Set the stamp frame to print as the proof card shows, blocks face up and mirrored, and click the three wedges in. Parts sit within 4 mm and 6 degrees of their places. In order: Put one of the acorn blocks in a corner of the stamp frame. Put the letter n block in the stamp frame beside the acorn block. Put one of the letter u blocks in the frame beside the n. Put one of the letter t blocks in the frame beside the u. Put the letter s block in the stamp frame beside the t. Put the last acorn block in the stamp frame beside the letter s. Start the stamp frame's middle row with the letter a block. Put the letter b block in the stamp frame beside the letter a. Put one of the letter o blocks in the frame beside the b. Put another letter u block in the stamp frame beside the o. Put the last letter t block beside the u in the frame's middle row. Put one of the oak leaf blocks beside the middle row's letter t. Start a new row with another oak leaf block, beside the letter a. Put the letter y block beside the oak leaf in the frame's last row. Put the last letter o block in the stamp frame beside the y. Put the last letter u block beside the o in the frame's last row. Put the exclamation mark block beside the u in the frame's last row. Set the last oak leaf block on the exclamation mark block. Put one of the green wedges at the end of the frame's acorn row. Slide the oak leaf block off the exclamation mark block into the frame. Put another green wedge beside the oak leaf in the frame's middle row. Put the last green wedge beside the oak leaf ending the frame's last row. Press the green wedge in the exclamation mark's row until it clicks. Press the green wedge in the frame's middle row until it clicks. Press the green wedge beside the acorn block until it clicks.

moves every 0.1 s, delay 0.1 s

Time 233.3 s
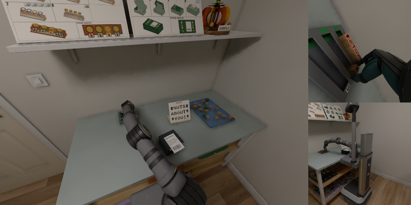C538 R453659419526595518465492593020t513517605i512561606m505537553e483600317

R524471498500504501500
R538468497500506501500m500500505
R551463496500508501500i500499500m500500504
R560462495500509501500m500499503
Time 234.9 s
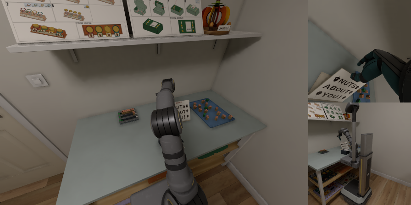C538 R528616413526596509505489599018t513518604i513560606m505536562e509564305

R574499494501511501500
R575499494501511501500
R574501494502511501500
R574505494502512501500
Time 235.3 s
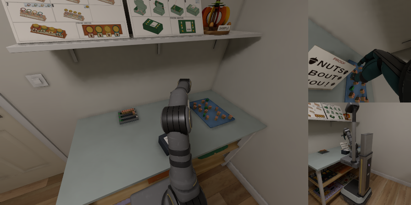C538 R557615411525597507520488597018t513518604i513560606m505536562e517564308

R572512494502511501500e522511516
R570521494501511501500
R567530495501510501500
R564537495501510501500
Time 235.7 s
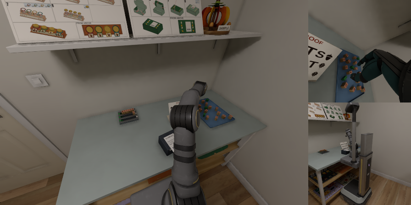C538 R582620409524597505533487593018t513518604i513560606m505536562e525567313

R562541495502509501500
R560543494502509501500
R559544494502509500500
R558545495502509500500
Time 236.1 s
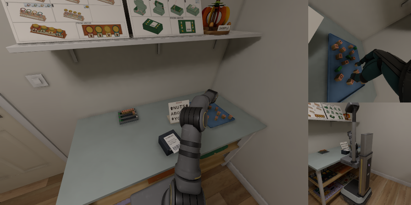C538 R601632408523597504543486589018t513518604i513560606m505536562e536575319

R554544495502508500500
R548542496501508500500
R536536497501506500500
R525528498501504500500
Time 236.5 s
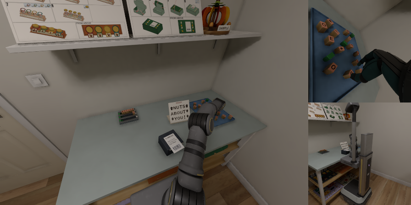C538 R622650406523597503553485584018t513518604i513560606m505536562e547587324

R514517499
R506508499
hold
hold
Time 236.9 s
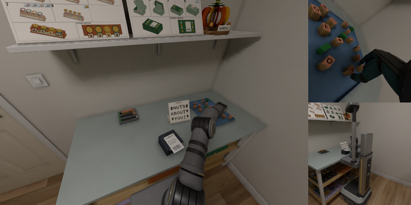C538 R627656405523597503555484582018t513518604i513560606m505536562e552595325

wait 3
R499499501
hold
hold
R499500500
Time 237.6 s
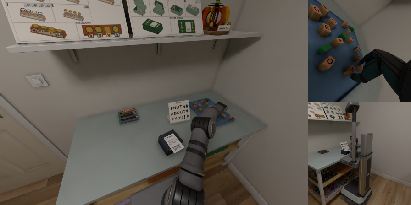C538 R627656406523597503555484582018t513518604i513560606m505536562e552594325

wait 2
R501508502
R503516503
R503520503
R502516502t499502500i500496500
